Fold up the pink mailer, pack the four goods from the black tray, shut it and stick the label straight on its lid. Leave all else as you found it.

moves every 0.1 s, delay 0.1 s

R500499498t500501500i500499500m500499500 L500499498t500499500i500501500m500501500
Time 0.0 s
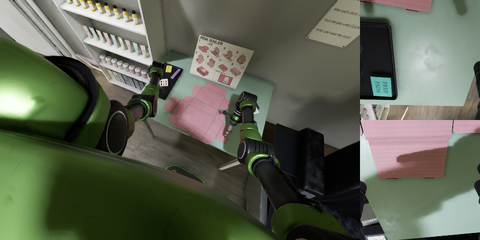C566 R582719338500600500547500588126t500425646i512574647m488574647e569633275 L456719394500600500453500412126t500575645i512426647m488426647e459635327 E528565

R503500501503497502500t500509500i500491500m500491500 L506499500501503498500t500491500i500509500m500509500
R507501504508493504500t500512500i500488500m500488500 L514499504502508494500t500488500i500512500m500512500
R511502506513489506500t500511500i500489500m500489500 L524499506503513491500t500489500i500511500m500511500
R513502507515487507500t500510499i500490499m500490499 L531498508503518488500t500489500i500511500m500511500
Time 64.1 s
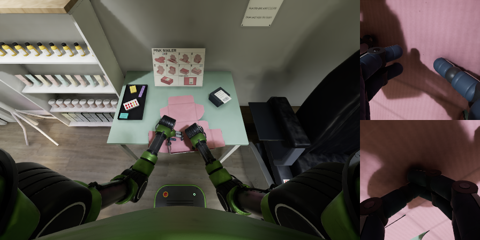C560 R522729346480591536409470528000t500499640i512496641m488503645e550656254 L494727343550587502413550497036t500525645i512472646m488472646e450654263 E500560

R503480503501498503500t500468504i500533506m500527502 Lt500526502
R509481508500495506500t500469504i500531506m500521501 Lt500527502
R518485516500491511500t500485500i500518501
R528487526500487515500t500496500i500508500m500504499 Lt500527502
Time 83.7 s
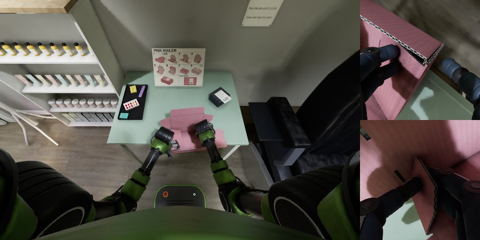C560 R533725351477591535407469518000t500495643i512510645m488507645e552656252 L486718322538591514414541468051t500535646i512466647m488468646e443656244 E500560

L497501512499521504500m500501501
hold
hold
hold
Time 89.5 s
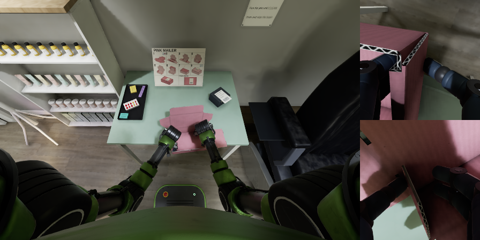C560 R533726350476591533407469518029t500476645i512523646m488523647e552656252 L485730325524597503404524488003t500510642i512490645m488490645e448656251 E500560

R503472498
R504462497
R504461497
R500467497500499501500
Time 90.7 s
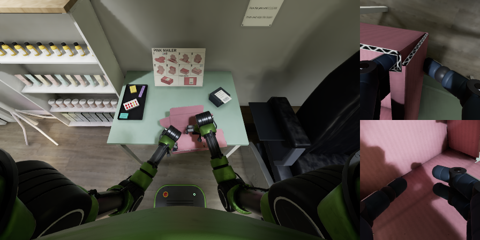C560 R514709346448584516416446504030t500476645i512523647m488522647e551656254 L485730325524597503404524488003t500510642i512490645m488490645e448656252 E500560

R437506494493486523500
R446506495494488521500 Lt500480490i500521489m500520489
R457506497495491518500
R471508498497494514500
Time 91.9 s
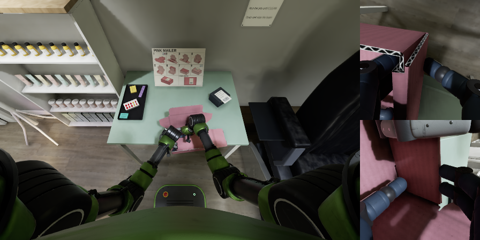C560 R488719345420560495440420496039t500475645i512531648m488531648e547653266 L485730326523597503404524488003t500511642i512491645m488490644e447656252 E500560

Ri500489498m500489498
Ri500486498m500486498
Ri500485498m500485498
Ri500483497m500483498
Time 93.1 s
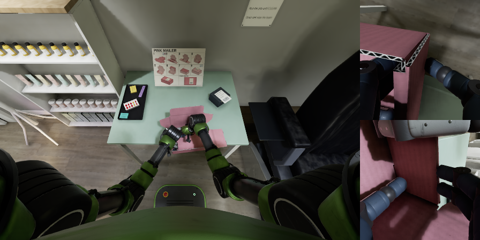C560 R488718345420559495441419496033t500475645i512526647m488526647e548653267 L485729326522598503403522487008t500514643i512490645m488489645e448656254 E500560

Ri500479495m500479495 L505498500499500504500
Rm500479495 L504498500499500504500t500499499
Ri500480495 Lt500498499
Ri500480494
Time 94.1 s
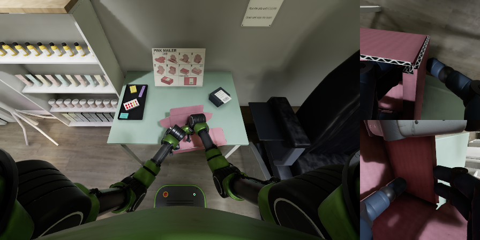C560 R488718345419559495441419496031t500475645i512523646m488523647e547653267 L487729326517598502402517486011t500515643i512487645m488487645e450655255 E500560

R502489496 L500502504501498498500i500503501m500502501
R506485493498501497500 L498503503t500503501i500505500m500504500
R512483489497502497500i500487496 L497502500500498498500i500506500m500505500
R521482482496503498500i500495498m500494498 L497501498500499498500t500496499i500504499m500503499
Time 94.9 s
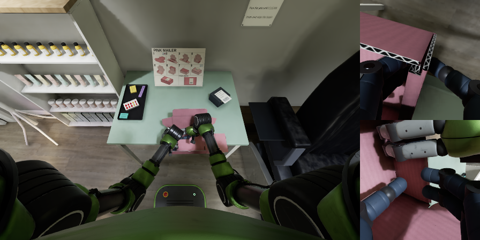C560 R499708336421562495438422504022t500475645i512515645m488515644e552656253 L486730326521598503403521484004t500515643i512495645m488492645e449655254 E500560

R558483458495509507500i500505501 L499500500i500521488m500523488
R560489458496509510500 L495500501500503500500
R560496459498510512500 L491500502500506500500
R560507462499511514500i500501500 L488500502500508500500
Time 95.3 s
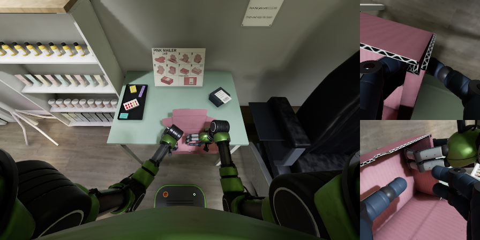C560 R518704324417555500446417514030t500475645i512522646m488522647e553656238 L485730326521598502403521486003t500514643i512495645m488493645e449655254 E500560

R558517465500512515500 L486499503501509500500
R554528470501511515500 L485500503501509501500
R550536474502510515500 L486500503500509501500
R542538480503509512500
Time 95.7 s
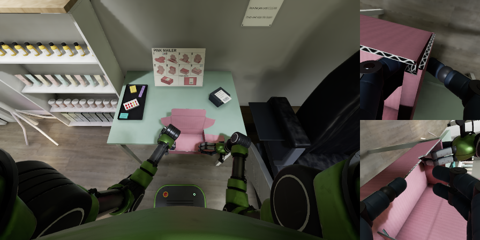C560 R536709314409541511462410520030t500475645i512523646m488522647e548655232 L481730328521598501402521495003t500514643i512495645m488493645e448656253 E500560

R533534484502507509500
R521523490502505505500
hold
hold
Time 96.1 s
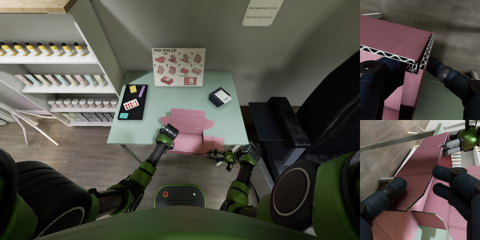C560 R545718309407531518473406520030t500475645i512523646m488522647e547655235 L479730328520598499402520499003t500514643i512495645m488493645e447656252 E500560

R501502498500500500500
hold
R500500499
Rt500495500i500505500m500506500 Lt500481491i500515492m500516492
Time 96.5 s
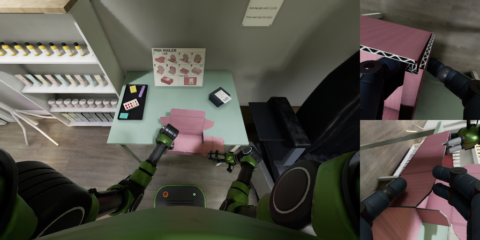C560 R546719309407530519473406520030t500475645i512523646m488522647e548655236 L479730328520598499402520499003t500514643i512495645m488493645e447656252 E500560

Lt500494498i500505498m500505498
Lt500501500i500499500m500499500
Rm500502500 Lt500502500i500498500m500498500
Lt500503500i500497500m500497500
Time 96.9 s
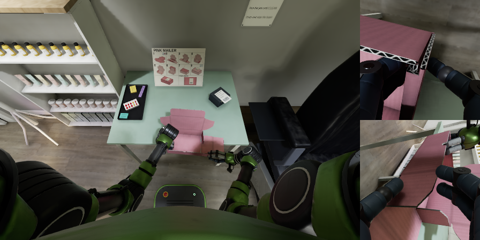C560 R546719309407531519473406520040t500471645i512527646m488528647e547655235 L479730328520598499402520499007t500517644i512493645m488491646e447656252 E500560

Lt500504500i500495500m500495500
Lt500515501i500481501m500482501
Li500481501
Lt500508502
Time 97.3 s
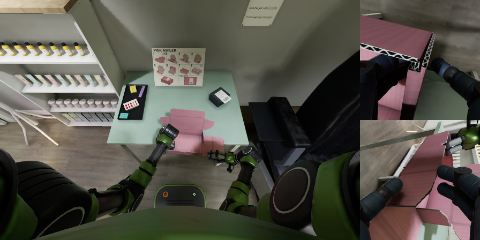C560 R546719309407531519473406520040t500471645i512528646m488528647e547655235 L479730328520598499402520499032t500528644i512479646m488478646e447656253 E500560

Lt500500501m500494500
hold
Lt500499500
Li500499500
hold
L500496499
L501484499501502500500
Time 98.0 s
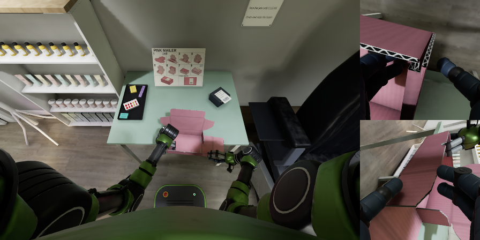C560 R546719309407531519473406520040t500471645i512528646m488528647e547655235 L479730328520598499402520499040t500529645i512472646m488472647e447656252 E500560

L502470499501504501500
L504457499500506502500
L504451499500506502500
L504454499500505502500
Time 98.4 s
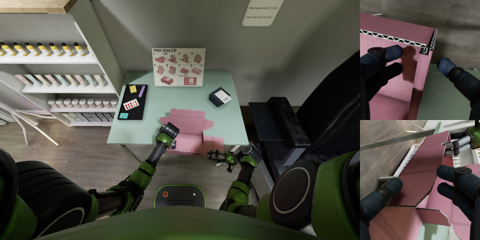C560 R546719309407531519473406520040t500471645i512528646m488528647e547655236 L480720328519598499402519504040t500529645i512472646m488472647e447656251 E500560

L505462499500505501500
L509473501499504499500
L517483503499504495500
L527493506499504491500
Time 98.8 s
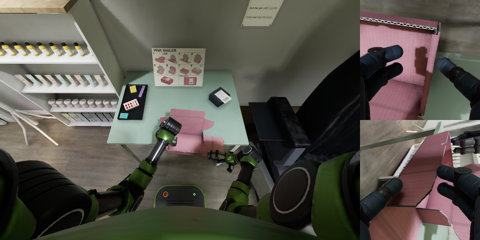C560 R546719309407531519473406520040t500471645i512528646m488528647e547655236 L482709328518598498402518509040t500529645i512472646m488472647e448656253 E500560

L536502509498503486500
L543513513498502482500
L545521516498499479500
L539527518498497479500
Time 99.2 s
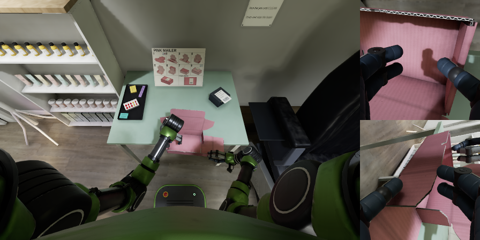C560 R546719309407531519473406520040t500471645i512528646m488528647e547655236 L492709331530595496405530511040t500529645i512472646m488472647e450655256 E500560

L529529519499495480500
L516529517499494483500
L507527513500494487500
L501524508500496492500
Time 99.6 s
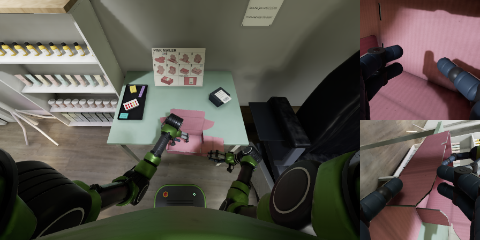C560 R546719309407531519473406520040t500471645i512528646m488528647e547655235 L503719337551586495414551506040t500529645i512472646m488472647e452654262 E500560

L499521504
L499519501
L499517500
hold
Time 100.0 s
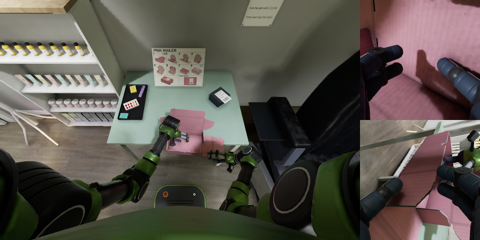C560 R546719309407531519473406520040t500471645i512528646m488528647e547655235 L504725339556583497417556504040t500529645i512472646m488472647e452654263 E500560

L500508499
Lt500505502
L501505498t500507502
Lt500509503
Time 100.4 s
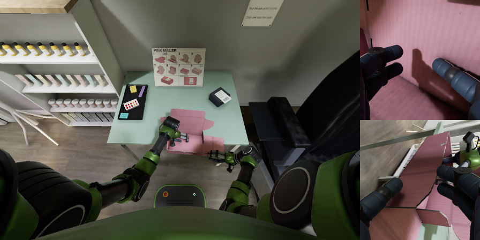C560 R547719309407531519473406520040t500471645i512528646m488528647e548655236 L503727340555583497417555504034t500523644i512472646m488472647e452654264 E500560

Lt500511503
Lt500512503
Lt500513503
R500500501 Lt500514503
Lt500515504
Lt500516504
Lt500516504
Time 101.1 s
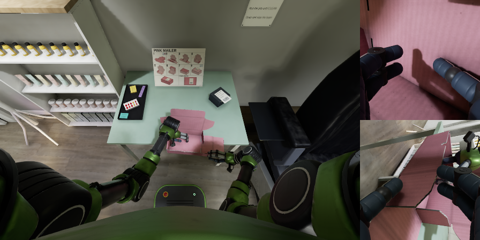C560 R546719310407531519473406520040t500471645i512528646m488528647e548655236 L503727340555583497417555504035t500524644i512472646m488472647e452654264 E500560

Lt500517503
Lt500518503
Lt500518503
Lt500519503
R498500496500503500500 Lt500520503
R494499490500508500500
R495499491500510500500 Lt500521503
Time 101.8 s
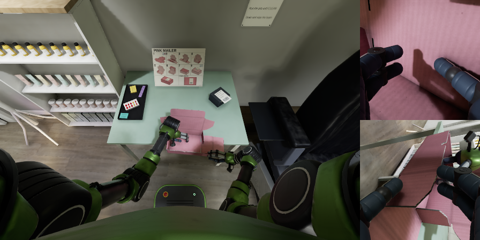C560 R546719310407531519473406520040t500471645i512528646m488528647e547655236 L503726340555583497417555504036t500526645i512472646m488472647e452654264 E500560

R501499500
R506499514 Lt500522502
R509500525 Lt500522502
R507500532500499500500 Lt500523502
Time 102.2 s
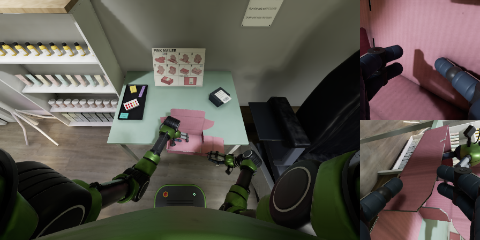C560 R547719310409531528475406522040t500471645i512528646m488528647e546655235 L504726340555583497417555504037t500527645i512472646m488472647e452654265 E500560

R503499534500498500500
R496499534501497500500 Lt500523502
R489499533502497499500
R483498530505497498500t500501500 Lt500524501
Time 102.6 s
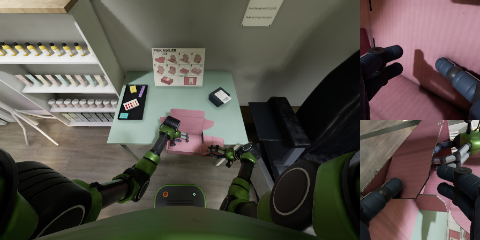C560 R547719320408530525475406521040t500470645i512528646m488528647e551656242 L504726340555583497417555504038t500527645i512472646m488472647e452654264 E500560

R477498526508496498500
R472498520509495498500
R467499514509493498500 Lt500524502
R465500508507491498500 Lt500524502
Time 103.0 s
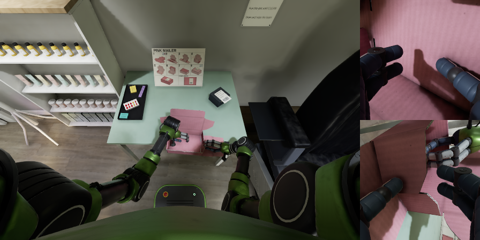C560 R540718328408530523472405513040t500471645i512528646m488528647e553656243 L504726340555583497417555504039t500528645i512472646m488472647e452654264 E500560

R464501502504488499500 Lt500525502
R465502496502486500500
R467503491501484501500
R470504485500483501500
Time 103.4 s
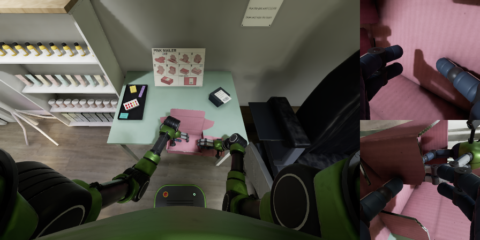C560 R530718329406531514470405505040t500471645i512528646m488528647e553656244 L504726340555583497417555504039t500528645i512472646m488472647e452654264 E500560

R474505481500482502500
R481505482500485501500 Lt500526502
hold
R500500500500500500500
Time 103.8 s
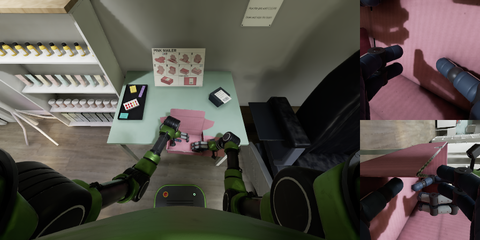C560 R521720322404529496471404499039t500471645i512528646m488528647e554656246 L504726340555583497417555504039t500528645i512472646m488472647e452654264 E500560

R511497513500510499500
R523495520500518499500 Lt500526502
R533494521499521499500 Lt500527502
R539495514498521499500
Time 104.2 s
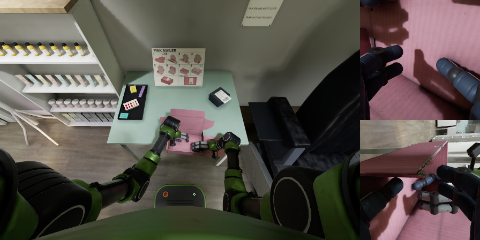C560 R524719325405530502470405501039t500471645i512528646m488528647e554656245 L504726340555583497417555504039t500528645i512472646m488472647e452654264 E500560

R542497506497519500500
R539498498496514500500
R532499491495508501500
R526499482496501501500
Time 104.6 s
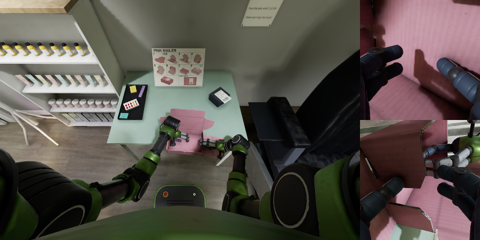C560 R538718328407530522471405511039t500471645i512528646m488528647e552656243 L504726340555583497417555504040t500529645i512472646m488472647e452654264 E500560

R522499473497495502500
R523501464500491502500
R526506456502489503500
R527513455504490504500
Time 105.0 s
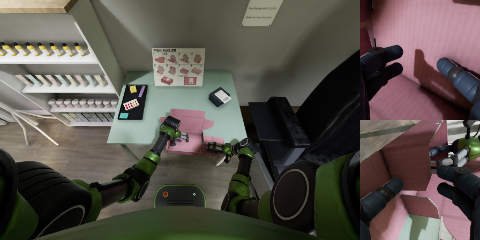C560 R546718319406529518473404512039t500471645i512528646m488528647e551656242 L504726340555583497417555504040t500529645i512472646m488472647e452654264 E500560

R527521460507492504500
R525525471509495504500
R523528483512499503500 Lt500527501
R521528497513503502500
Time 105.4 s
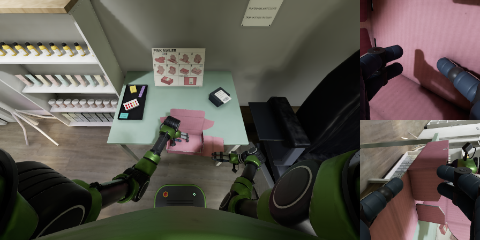C560 R555724307404523512477403502039t500471645i512528646m488528647e553656245 L504726340555583497417555504040t500529646i512472646m488472647e452654265 E500560

R518527510515506502500
R515521521514507501500
R511515526511507500500
R508506525507505500500
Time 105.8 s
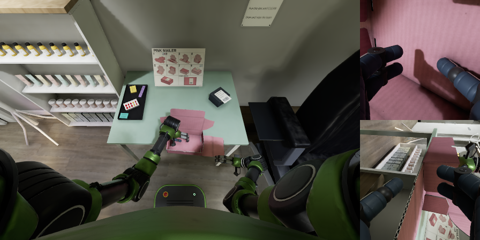C560 R560731309404518520480403490039t500471645i512528646m488528647e557656249 L504726340555583497417555504040t500529645i512472646m488472647e452654264 E500560

R505499521
R503489515
R502479508
R500471504
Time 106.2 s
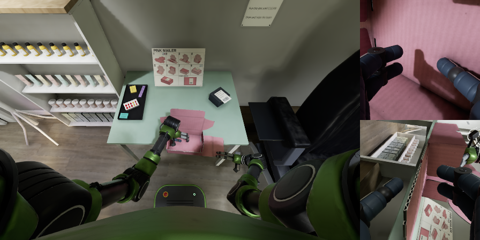C560 R563731317405517525479403484039t500471645i512528646m488528647e560656251 L504726340555583497417555504040t500529645i512472646m488472647e452654264 E500560

R498466503
R494464503499500498500
R490463503499500496500
R485464504498500493500
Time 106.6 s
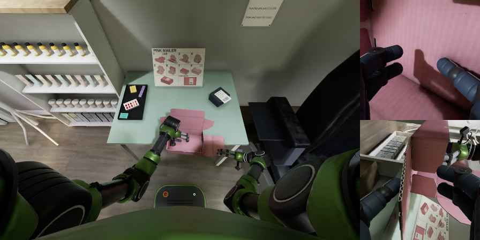C560 R562722317405518525478404485040t500471646i512528646m488528647e556656248 L504726340555583497417555504040t500529645i512472646m488472647e452654264 E500560

R482465504498500491500
R478468505497500490500
R475470505498500490500
R472473505497500490500
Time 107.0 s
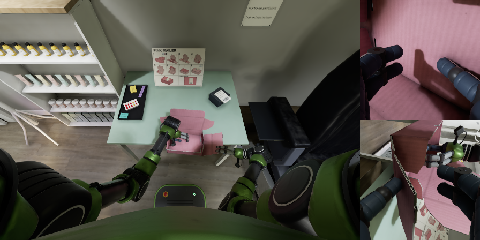C560 R557710319407529524468406488041t500470646i512528646m488528647e548656239 L504726340555583497417555504040t500529645i512472646m488472647e452654264 E500560

R469475505497500490500
R467478506497500489500
R466481506498500489500
R465485506498500490500
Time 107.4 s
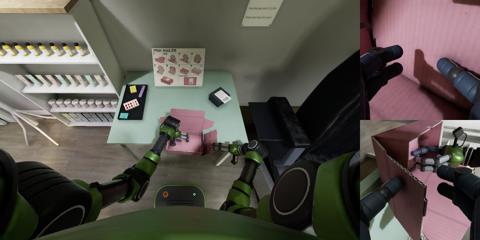C560 R548703320411540523457410491040t500470646i512528646m488528647e546655231 L504726340555583497417555504040t500529645i512472646m488472647e452654264 E500560

R464488506498500490500
R470492505498500492500t500502499
hold
R498500501500500500500
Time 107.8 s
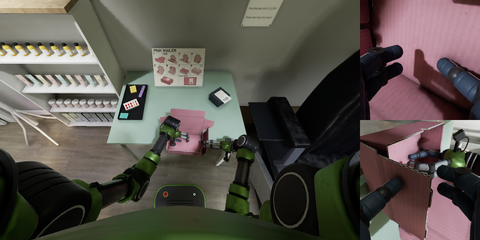C560 R538700322416550522447415493040t500471645i512528646m488528647e547654227 L504726340555583497417555504040t500529645i512472646m488472647e452654265 E500560

R516505498501500506500t500501500
R530510496502500510500
R538514495503500512500
R540520495504500513500
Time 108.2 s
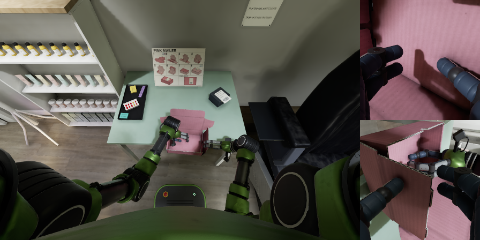C560 R543701321414545522452412492039t500472645i512528646m488528647e546655230 L504726340555583497417555504040t500529645i512472646m488472647e452654265 E500560

R539524495504500514500
R536529495504500514500t500500501
R532531495504500513500t500499501
R525529495503500511500
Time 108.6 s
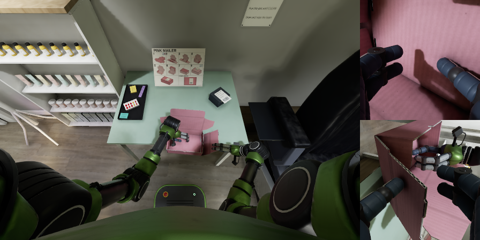C560 R553707319408532524465407488039t500472645i512528646m488528647e547656237 L504726340555583497417555504040t500529645i512472646m488472647e452654264 E500560

R517524494502500508500t500499500
R511518489501500505500
R506512481
R503508474
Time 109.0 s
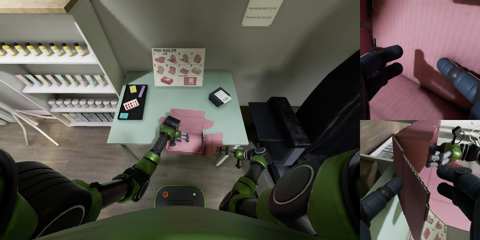C560 R561716316405520525476404485040t500471646i512528646m488528647e552656244 L504726340555583497417555504040t500529645i512472646m488472647e452654264 E500560

R502505471500501500500
R503507474499506504500
R505512479498513510500
R508518485497520516500
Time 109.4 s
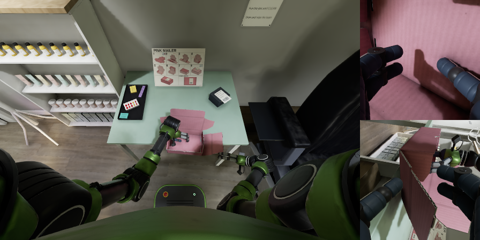C560 R562717309405519526477404486040t500471646i512528646m488528647e549656242 L504726340555583497417555504040t500529645i512472646m488472647e452654265 E500560

R510522490497524519500
R509519494498521517500
R505513497498514511500
Lt500527501
